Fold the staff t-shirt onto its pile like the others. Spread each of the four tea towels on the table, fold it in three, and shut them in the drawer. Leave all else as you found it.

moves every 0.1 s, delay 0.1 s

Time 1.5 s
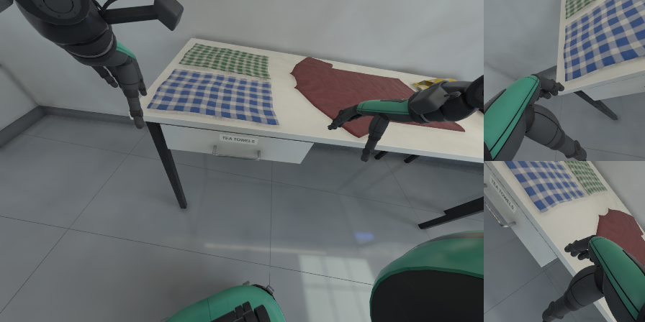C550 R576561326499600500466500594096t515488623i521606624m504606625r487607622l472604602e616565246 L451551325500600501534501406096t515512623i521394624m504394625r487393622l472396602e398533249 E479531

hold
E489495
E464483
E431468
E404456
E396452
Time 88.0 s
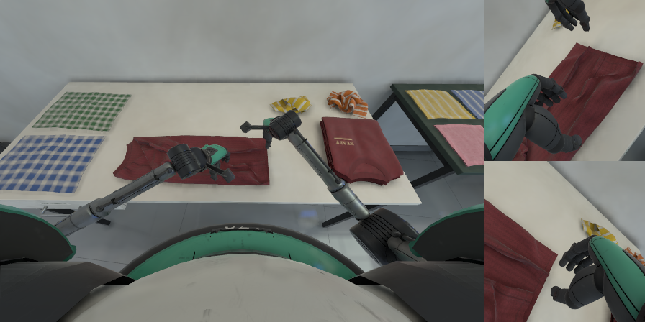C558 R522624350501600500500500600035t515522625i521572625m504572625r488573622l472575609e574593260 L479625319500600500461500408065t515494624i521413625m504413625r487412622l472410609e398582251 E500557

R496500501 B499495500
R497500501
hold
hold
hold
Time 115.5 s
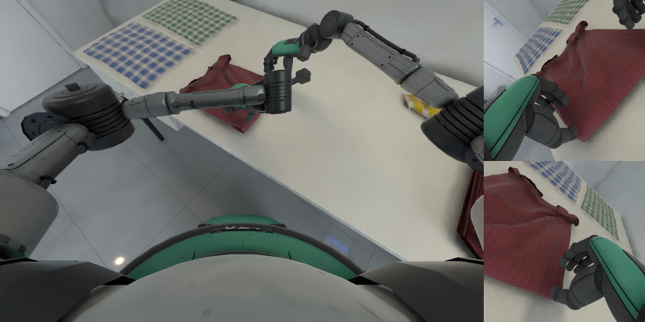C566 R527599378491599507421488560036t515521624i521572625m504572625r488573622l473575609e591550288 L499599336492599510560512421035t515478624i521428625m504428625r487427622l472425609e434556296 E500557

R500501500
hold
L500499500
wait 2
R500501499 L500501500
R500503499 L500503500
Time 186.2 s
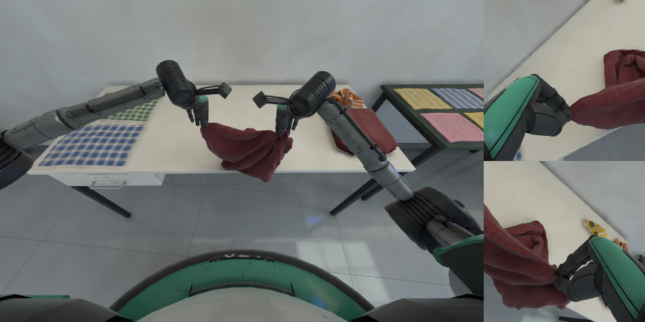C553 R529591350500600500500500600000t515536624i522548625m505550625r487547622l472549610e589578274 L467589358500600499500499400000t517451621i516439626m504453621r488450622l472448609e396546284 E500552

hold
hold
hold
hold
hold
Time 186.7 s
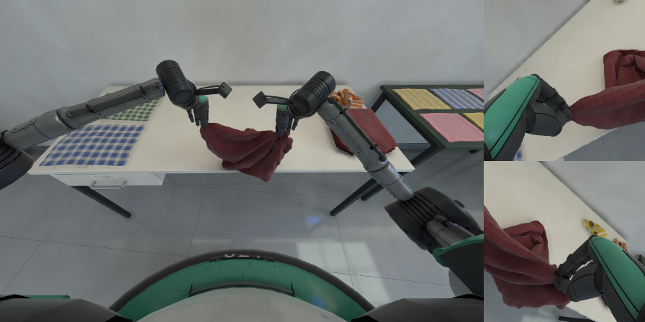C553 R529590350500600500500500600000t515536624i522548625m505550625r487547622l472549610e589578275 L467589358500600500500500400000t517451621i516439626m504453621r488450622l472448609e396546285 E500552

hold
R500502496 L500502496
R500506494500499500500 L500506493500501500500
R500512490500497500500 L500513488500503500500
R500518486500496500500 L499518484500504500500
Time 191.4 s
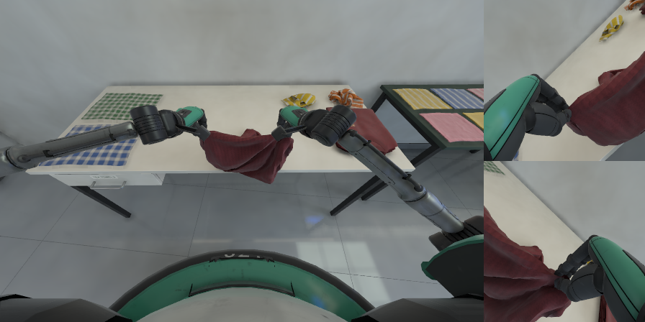C553 R531587350493595532477468592000t515536624i522548625m505550625r487547622l472549610e602577261 L466587351509595531476533409000t517451621i516439626m504453621r488450622l472448609e382546268 E500552

R502462517509500503500e500492512 L499463518509500498500
R502462516509500503500e500491512 L499462517509500498500
R502462516509500502500 L499462516509500498500
R501462515509500502500 L499461515509500497500
R501462514509500502500 L499462514509500497500r500501500
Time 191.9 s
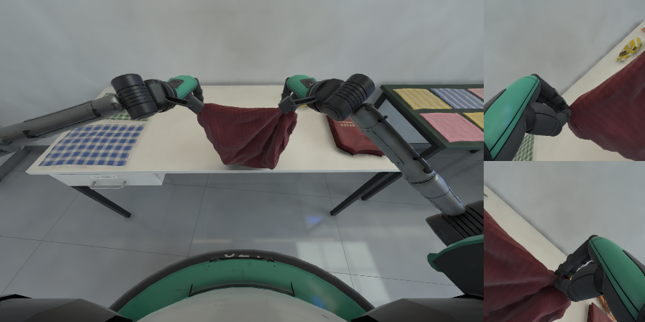C553 R531567360489588546479453586000t515536624i522548625m505550625r487547622l472549610e601573267 L465567360512588546477547415000t517451621i516439626m504453621r488450622l472448609e382542270 E500552

R501462512509500502500 L498462513509500497500
R502461510509500502500 L499461511509500498500e500491503
R502461509510500503500 L499461510509500498500e501492503
R502461509511500503500 L499461509510500497500e501494502
R501460508511500503500 L499461508511500497500e500495501
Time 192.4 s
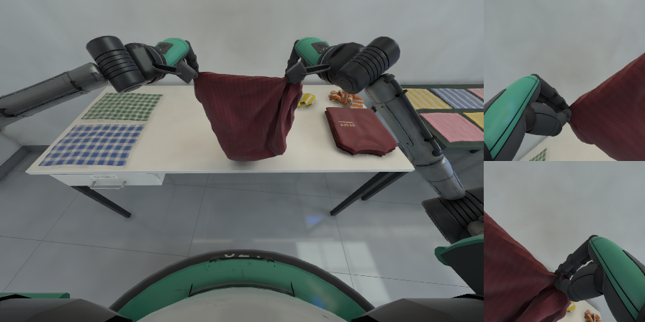C553 R532548366485579560481439577000t515536624i522548625m505550625r487547622l472549610e600570273 L465548366516579559480561423000t517451621i516439626m504453621r488451622l472448609e382539271 E500552

R501460508511500502500 L499461508511500497500e500494502
R501460507511500502500 L499460508511500497500
R501461507510500503500 L499460508511500497500
R501460507510500503500 L499460507511500497500
R501459506511500503500 L499460506510500497500
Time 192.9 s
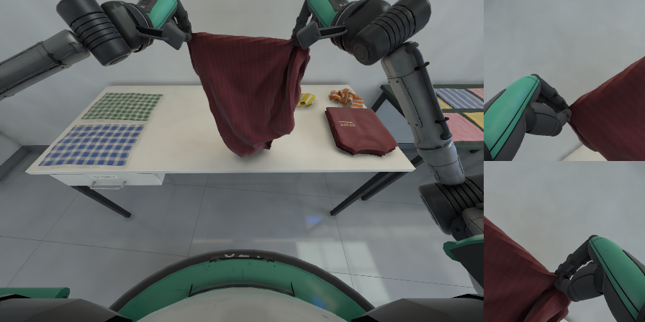C553 R532527370482566573484425564000t515536624i522548625m505550625r487547622l472549610e597567278 L465527371520566573483575437000t517451621i516439626m504453621r488451622l472448609e383536273 E500552

R502459505511500503500 L498460506510499497500
R502460505511500503500 L498460505511500497500
R501460504511500502500e496489510 L499459504511500497500e503493505
R501463503510500502500 L499463503510500497500
R501468502509500502500 L499467503509500498500
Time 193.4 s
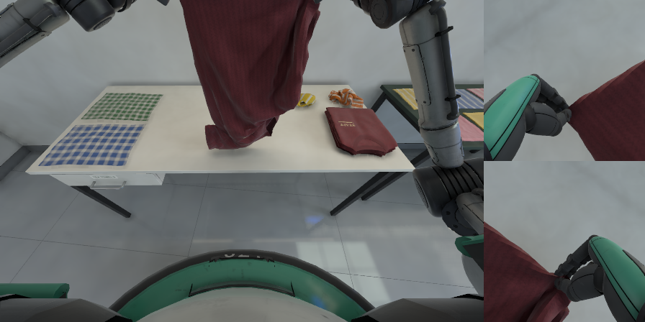C553 R533506373480551584488414549000t515536624i522548625m505550626r487547622l472549610e594562284 L464506374522551583487586451000t517451621i516439626m504453621r488451622l472448609e385534275 E500552

R501477501506500502500 L500478501506500499500
R500485501504500501500 L499485501504500499500
R500493500
hold
hold
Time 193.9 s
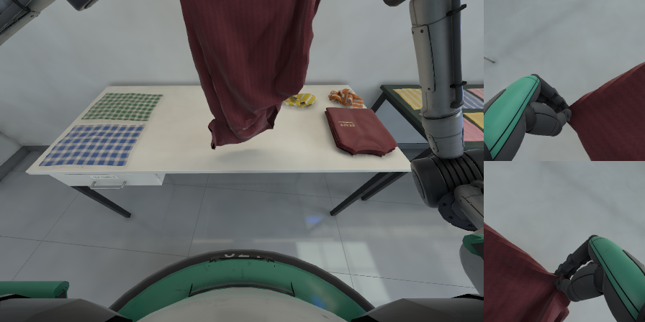C553 R533499374479545587489411544000t515536624i522548625m505550626r487547622l472549610e593561286 L464499375523545586488589456000t517451621i516439626m504453621r488451622l472448609e386534276 E500552

hold
hold
L500499499
R500499499
L500499499
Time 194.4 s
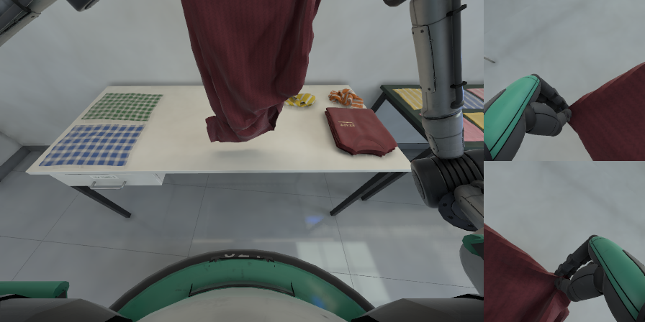C553 R533499374479545587489411544000t515536624i522548625m505550626r487547622l472549610e593561286 L464499374523545586488589456000t517451621i516439626m504453621r488451622l472448609e386534276 E500552

hold
hold
R500497499 L501497499
R500490499e493497501 L501491499e506506505
R500481499e488492501 L500482499e511509507
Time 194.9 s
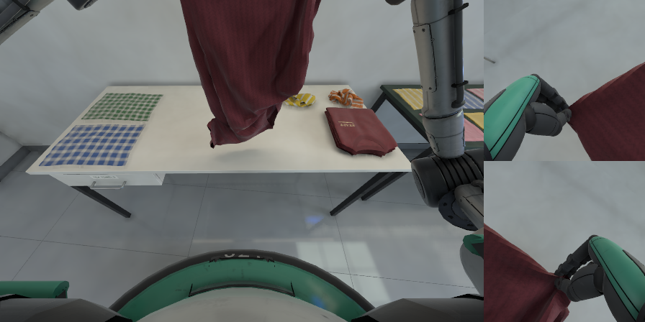C552 R533498374479545587489411544000t515536624i522548625m505550626r487547622l472549610e592561286 L464498374523545586488589457000t517451621i516439626m504453621r488451622l472448609e386535277 E500552

R500474499e487485501 L500475499e514505508
R500474499e489482501 L500473499e514500508
R500476499e490483501 L500476499e513498506
R500477500e491483500 L500478500e512496505
R500480501e493483499 L500480501e512495504
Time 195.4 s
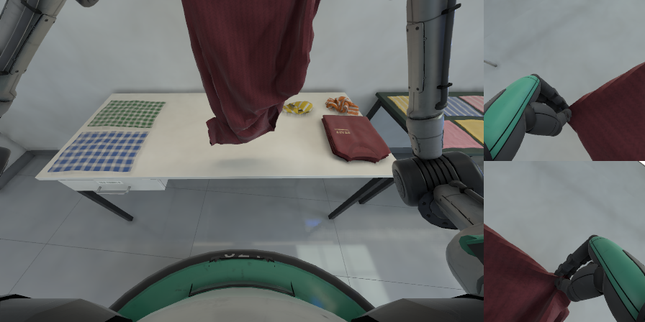C552 R533497375479545587489411544000t515536624i522548625m505550626r487547622l472549610e587565289 L464497376523545586488589456000t517451621i516439626m504453621r488451622l472448609e392547282 E500552

R500481501e493485499 L500481501e514497504
R500486500e493489497 L500486500e514501503
R500493499e493496498 Le514506502
R500498499e495500499
L500501500
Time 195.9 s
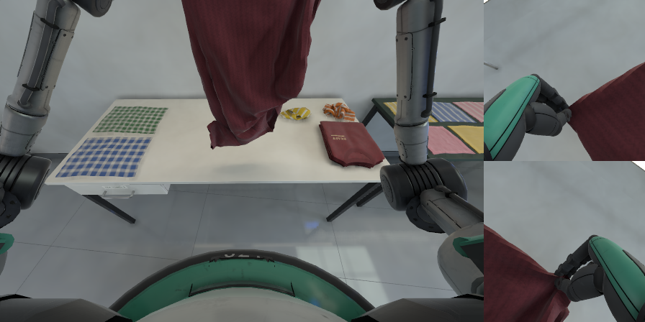C551 R533500376479546586489411544000t515536624i522548625m505550626r487547622l472549610e583568288 L464501376523545586488589456000t517451621i516439626m504453621r488451622l472448609e399557284 E500552

hold
hold
E500498
E500481
E500453
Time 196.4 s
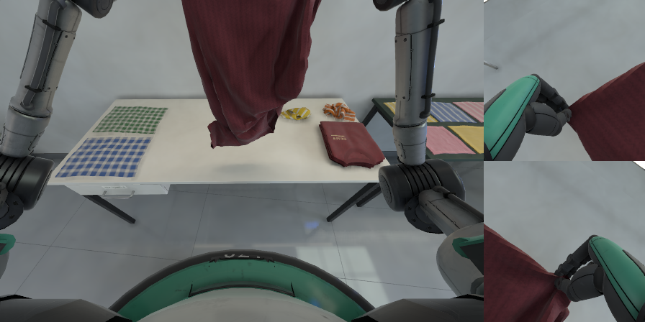C551 R533500376479546587489411544000t515536624i522548625m505550626r487547622l472549610e583568288 L464500376523545586489589456000t517451621i516439626m504453621r488451622l472448609e399556284 E500551

E500423
E500407
E500414
E500441
hold
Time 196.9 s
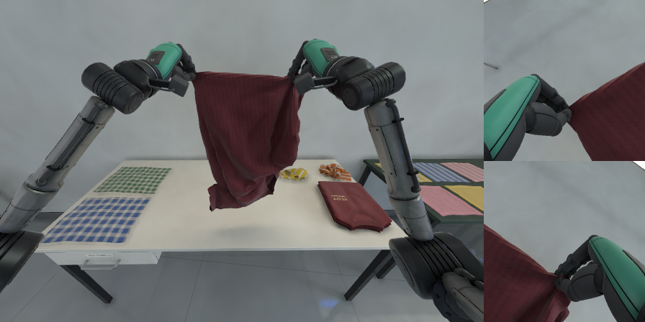C528 R533509371479545586489411544000t515536624i522548625m505550626r487547622l472549610e583577284 L464509372523545586489589456000t517451621i516439626m504453621r488451622l472448609e399565280 E500528

hold
hold
hold
hold
hold
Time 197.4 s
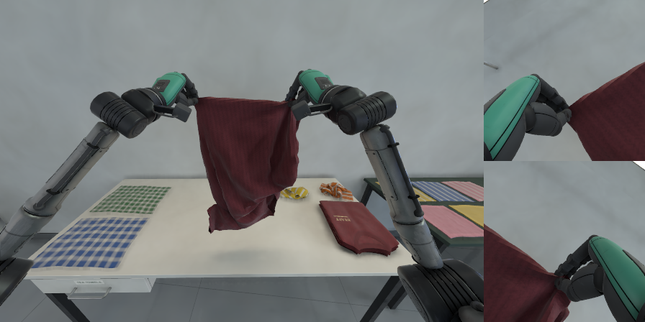C526 R533510371479545586489411544000t515536624i522548625m505550626r487547622l472549610e583578284 L464510372523545586489589456000t517451621i516439626m504453621r488451622l472448609e399566279 E500526

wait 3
B502500500
B507501500
B514501499
B519502499
L500502505499500500500 B524502499
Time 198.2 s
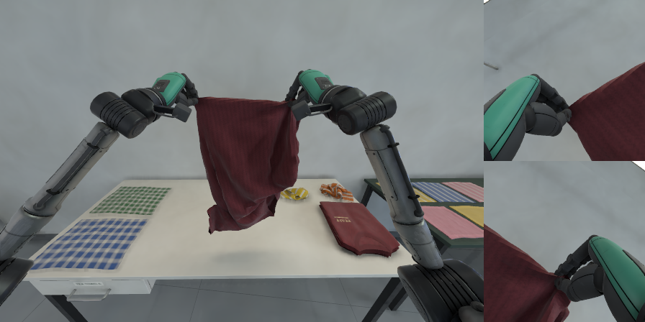C525 R533510371479545587489411544000t515536624i522548625m505550626r487547622l472549610e583578286 L464510372523545587489590457000t517451620i516439626m504453621r488451622l472448609e399566282 E500526

B529503499
B533503499
B536504499
B538504498
B540504498
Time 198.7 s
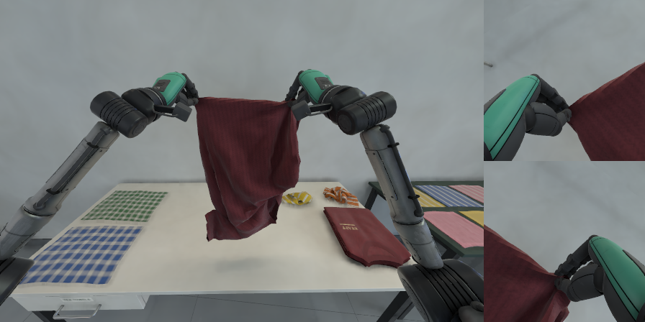C526 R533510371479545587489411544000t515536624i522548625m505550626r487547622l472549610e583578286 L464510372523545586489589456000t517451621i516439626m504453621r488451622l472448609e399566282 E500526

L499500501 B542504498
B542504499
B542504498
B540504498
B538503498
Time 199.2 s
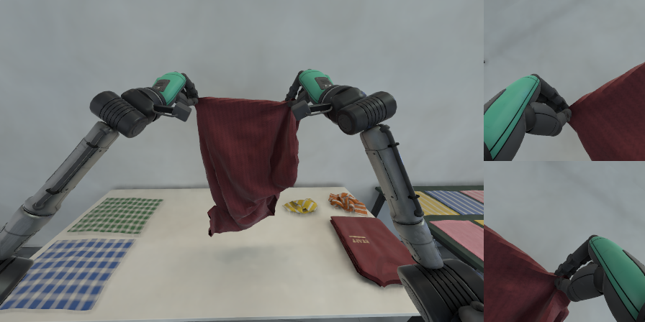C526 R533510371479546586489411544000t515536624i522548625m505550626r487547622l472549610e583578286 L464510372523545586489589456000t517451620i516439626m504453621r488451622l472448609e399566281 E500526

B535503499
B532503499
B528503499
B523502499
B518502499
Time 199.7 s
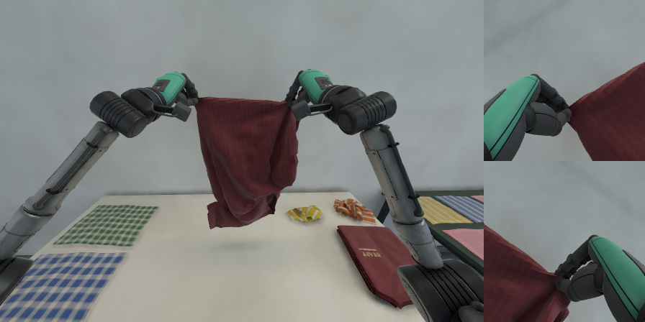C526 R533510371479546586489411544000t515536624i522548625m505550626r487547622l472549610e583578284 L464510372523546586489589456000t517451621i516439626m504453621r488451622l472448609e399566280 E500526

B513501500
B507501500
hold
hold
hold
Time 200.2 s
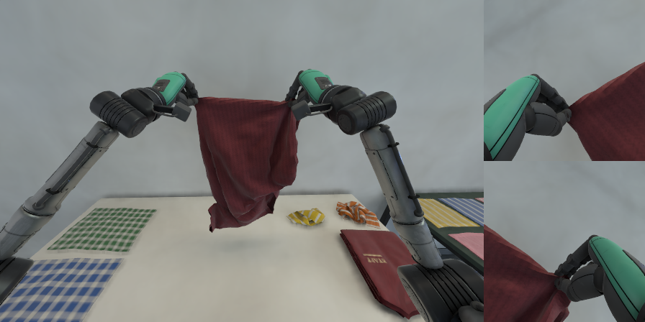C526 R533510371479546586489411544000t515536624i522548625m505550626r487547622l472549610e583578283 L464510372523546586489589456000t517451621i516439626m504453621r488451622l472448609e399566279 E500526

L500499499
hold
hold
R500500505 L500500505
R500500510 L500500509
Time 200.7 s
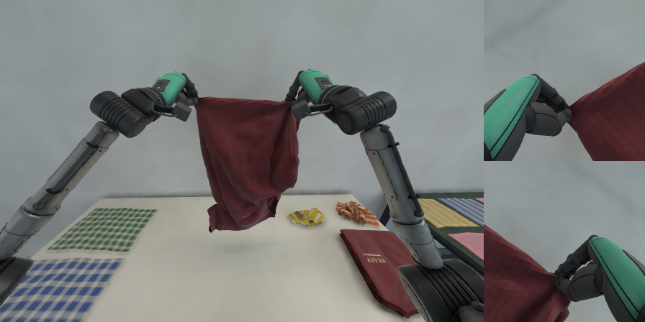C526 R533510371479546586489411544000t515536624i522548625m505550626r487547622l472549610e583578284 L464510372523545586489589456000t517451621i516439626m504453621r488451622l472448609e399566280 E500526

R500501520501500500500 L500502519501499500500
R500504530501501500500 L500504529
R500507538501501501500 L501508538501498500500
R500510542502501501500 L500510541502498500500
R501512543 L500514541502498499500
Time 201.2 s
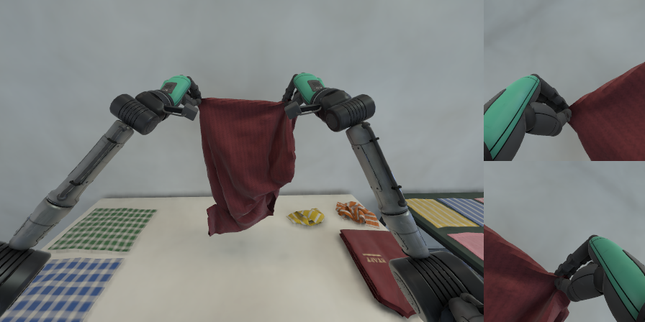C526 R533512383479545587490411544000t515536624i522548625m505550626r487547622l472549610e580576287 L464512383522545587489589457000t517451620i516439626m504453621r488451622l472448609e404566284 E500526

R501514540502501500500 L500514539
R500516537502501500500 L501516536502498500500
R500517535502502500500 L500517534502498500500
R501518534502502501500 L500520533502498500500
R500519533 L500520532501498499500
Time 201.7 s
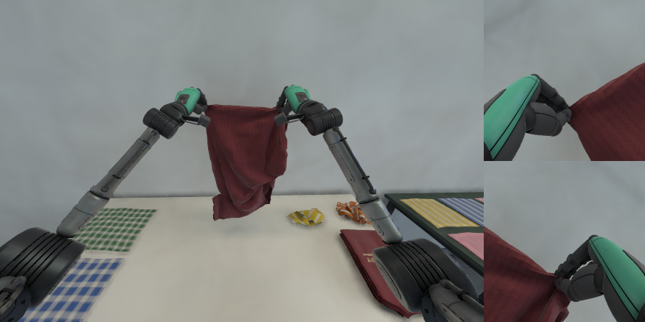C526 R533521405481542589491409541000t515536624i522548625m505550626r487547622l472549610e572572291 L464521405519542589491591459000t517451620i516439626m504453621r488451622l472448609e416567290 E500526

R501522531 L500522531
R501524529 L500524529501499500500
R501528527501501500500 L500528526
R500531525 L500531524
R501531521 L499532521
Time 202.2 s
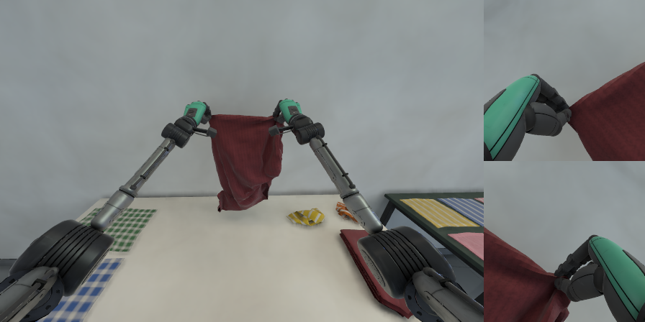C526 R533534421482541589492409540000t515536624i522548625m505550626r487547622l472549610e566569294 L464534420518541589492591460000t517451620i516439626m504453621r488451622l472448609e427567294 E500526

R501528517 L499529517
R501521512 L500522512
R500512507 L500513506
R500505502 L500505502
hold
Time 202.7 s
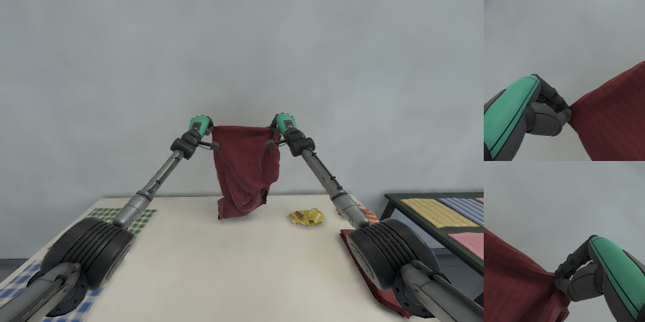C526 R533545428482541589492409540000t515536624i522548625m505550626r487547622l472549610e563567295 L463545427518541589492591460000t517451620i516439626m504453621r488451622l472448609e433567295 E500526

hold
hold
hold
hold
R500503497 L500503497
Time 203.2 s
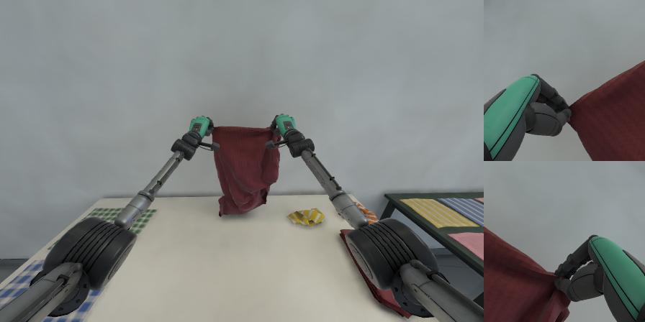C526 R533546428482541589492409540000t515536624i522548625m505550626r487547622l472549610e563567296 L464545427518541589492591460000t517451620i516439626m504453621r488451622l472448609e433567295 E500526

R500507494499500500500 L500507494499500500500
R500515489498500499500 L499515488497500500500
R500521484497500499500 L500521483496500501500
R500529479495500499500 L500530478496500501500
R499532476495499499500 L500532476495500501500
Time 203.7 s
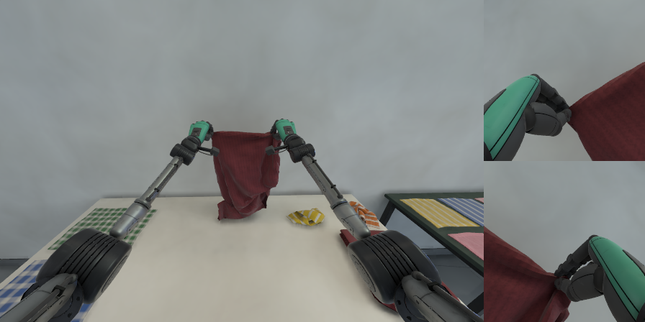C526 R533552424482544588491410543000t515536624i522548625m505550626r487547622l472549610e564574292 L463551423517544588492590457000t517451621i516439626m504453621r488451622l472448609e430573292 E500526

R499534474495499499500 L500534475495500501500
R500534474495500499500 L501533474495500501500e484522480
R500533474494500499500 L500533474494500501500e484520479
R499532473494500499500 L500532473494501501500
R499532473493500499500 L500532473493501501500
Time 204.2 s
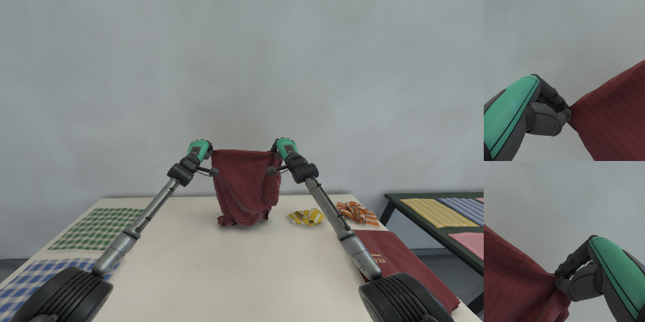C526 R533571410483553583489415552000t515536624i522548625m505550626r487547622l472549610e568591279 L464570409516553583490585448000t517451620i516439626m504453621r488451622l472448609e422588279 E500526

R499532472493500499500 L500532472493500502500
R500531472492500498500 L501531472492500502500
R500531472492500498500 L501531471492500502500
R500530472492500499500 L500530471492500502500
R499530471492499499500 L500530471492500502500
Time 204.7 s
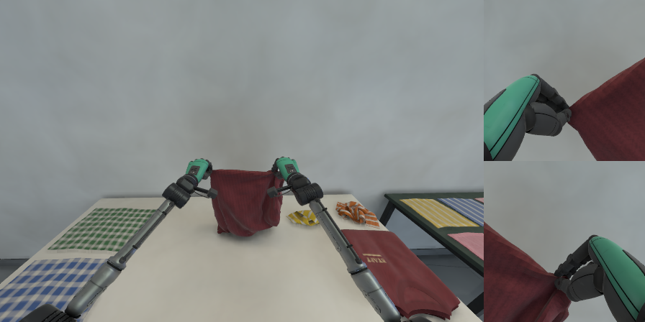C526 R533587395485564576487423562000t515536624i522548625m505550626r487547622l472549610e571600266 L464587395515564576488577437000t517451620i516439626m504453621r488451622l472448609e416595268 E500526

R499529470492499498500 L500529471492500501500
R499530470492500498500e510510476 L500529470492500501500
R500531471492500498500e508509476 L500530470492500502500
R499530471492500499500e506508476 L500530471492501502500
R500530472492500499500 L500530471492500502500
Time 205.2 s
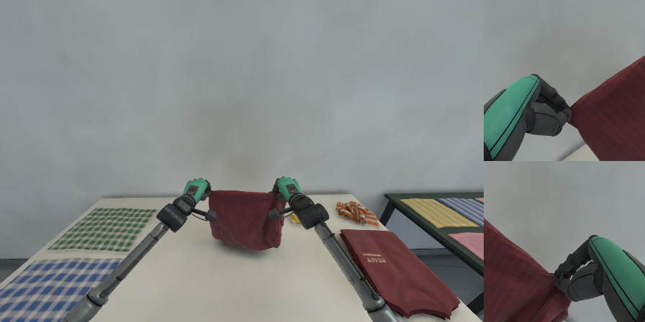C526 R533601381486573567485432571000t515536624i522548625m505550626r487547622l472549610e575605256 L464601381513573567486568428000t517451620i516439626m504453621r488451622l472448609e412599258 E500526

R500530472492500498500 L500530472491500501500
R500531472491500498500 L500531472491500502500
R499531472491500498500 L500530472491500502500e490501484
R500531472491500498500 L501531471491500502500
R500530472491500498500 L500531471491500502500
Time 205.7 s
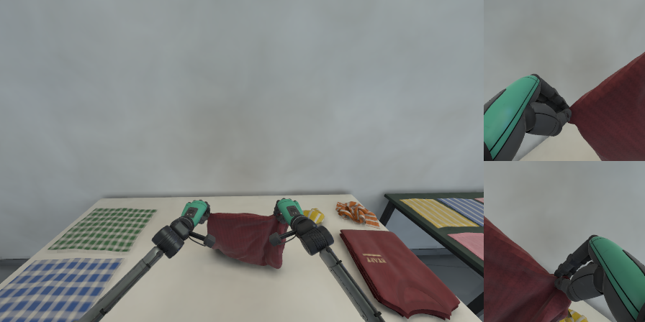C526 R533619365489583555483444581000t515537624i522549625m505550626r487547622l472549610e577609242 L464619364510583554484555418000t517451620i516439626m504453621r488451622l472448609e407601247 E500526

R500530472490500498500 L501531471491500502500
R499530472490500498500 L500530472491500502500
R500531472491500498500 L500530472490500502500
R500531472491500499500 L500531472490500502500
R500531472491500499500 L501531472491500501500
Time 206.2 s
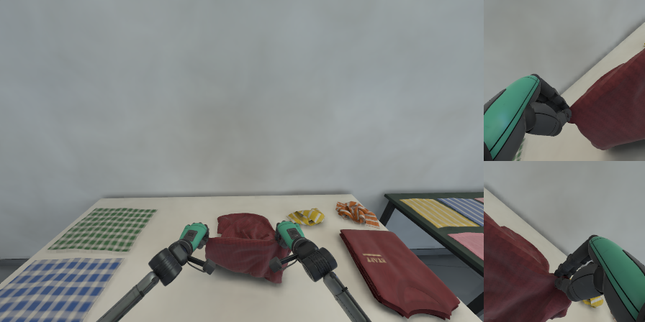C526 R533635350492591541482459589000t515537624i522549625m505550626r487547622l472549610e579609232 L464635349508591540482541410000t517451620i516439626m504453621r488451622l472448609e405602238 E500526

R499531472491500498500 L501531471491500501500
R499531472491500498500 L500531471492500502500
R500531472492500498500 L500531471492501502500
R500531472492500498500 L500531472492500502500e497499489
R500532472492500498500 L500531472492500502500
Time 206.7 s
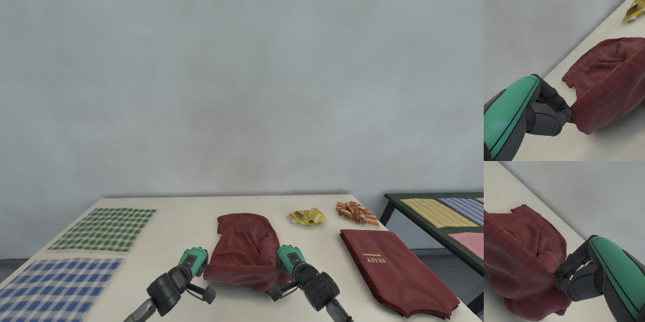C526 R533651335495596527481473594000t515537624i522549625m505550626r487547622l472549610e579609223 L464651334505596526481527406000t517451620i516439626m504453621r488451622l472448609e404602231 E500526

R500532472492500499500 L500531472492500502500
R500532472492500499500 L500531472492500501500
R500531472492500498500 L500530472492500501500
R500530472492500498500 L500531471492500502500
R500528474493500498500 L501528474493500502500
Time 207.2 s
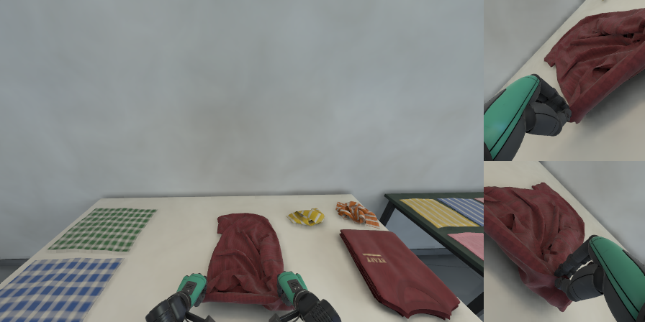C526 R533666321497599515480485597000t515537624i522549625m505550626r487547622l472549610e579609217 L464666321503599514481515403000t517451620i516439626m504453621r488451622l472448609e404603226 E500526

R499524478494500499500 L501524478494500501500
R499517485495500499500 L500517485496500501500
R500511490 L500511490497500501500
hold
R501502498499500500500 L500501498
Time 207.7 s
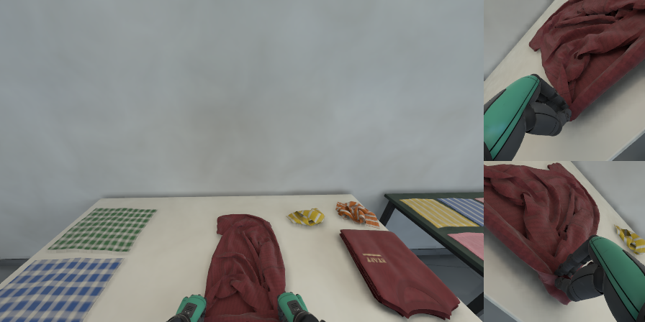C526 R533677311499600505480495598000t515537624i522549625m505550626r487547622l472549610e577608212 L464677310501600505481505402000t517451620i516439626m504453621r488451622l472448609e406603222 E500526

hold
hold
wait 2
E500509
E500532
E500565
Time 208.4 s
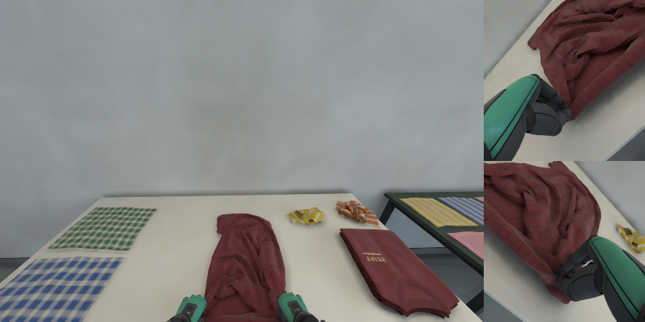C527 R533677311499600505480495598000t515537624i522549625m505550626r487547622l472549610e578607213 L464676310501600505481505402000t517451620i516439626m504453621r488451622l472448609e406603222 E500528

E500593
E500606
E500596
E500568
hold
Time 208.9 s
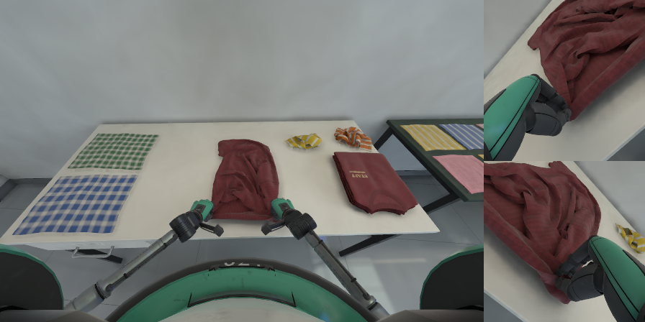C554 R533666316499600505480495598000t515537624i522549625m505550626r487547622l472549610e578597218 L464666316501600505481505402000t517451620i516439626m504453621r488451622l472448609e406592228 E500554

hold
hold
hold
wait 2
L500501500
R500501499t503526488i498487493m499495496r500504500l499504500 L500501499t501486493i504519493m500497501r499496500l500496500
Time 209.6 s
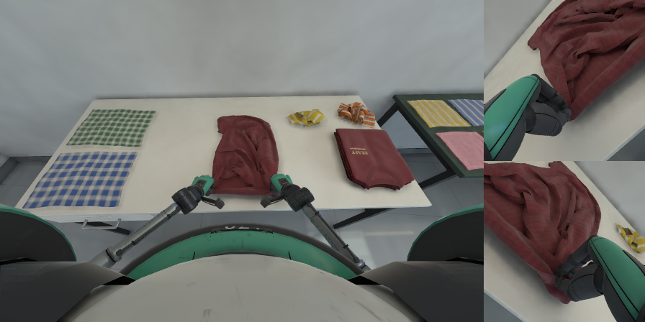C557 R533665317499600505480495598000t515537624i522549625m505550626r487547622l472549610e578596219 L464665317501600505481505402000t517451620i516439626m504453621r488451622l472448609e406591229 E500557

R500502498t501506497i499505499m499509499r500510501l498515501 L499501498t499506500i505505497m500488503r499486501l499488501
R501502498t500487500i501521501m499517500r500520501l499522501 L499501498t497524504i503492499m500483503r500483500l500480500
R501501498t502482501m501520500r500519500l501521499 L499502498t496529504i502489499m500479503r500481500l500484500
R501501499t501481502i501518500m501515501r501513499 Lt497525503i501487500r501489499l501492499
R500501499t500492501i500507499m500507500r500508499 L500501498t499510501i501494500m500491501r500494499l501495499
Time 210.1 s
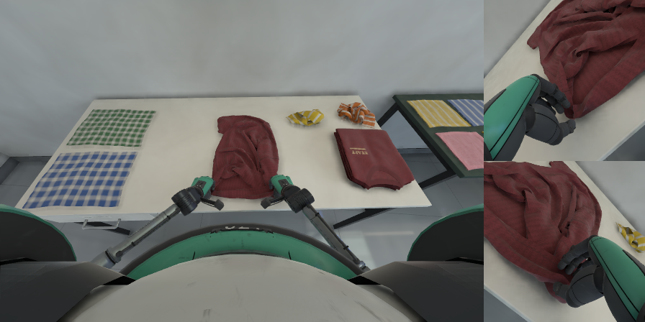C557 R534666316499600504480496598033t515523624i521570626m504571625r487569622l472573609e578596218 L464666316501600505481505402032t515477624i520429625m504431625r487429622l472429610e406591228 E500557

R500501499l501502500 L500501498t500502500
R500501498 L499502498r500499500
R501502498r500501500 Li500501500
R501502498 L499501499
R501502498 L500501499
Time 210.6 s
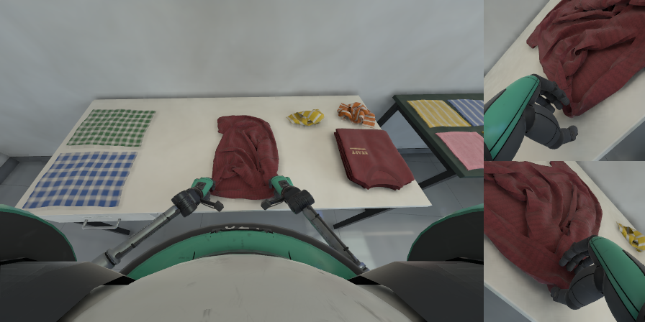C557 R534667316499600504480495598037t515521625i521573625m504572625r487573622l473575609e578596218 L464667315501600505481505402036t515479624i521427625m504427625r488427621l473425609e406591228 E500557

L500501499
hold
hold
R500495500 L499496499
R501490499 L498490499
R503482498 L497482499
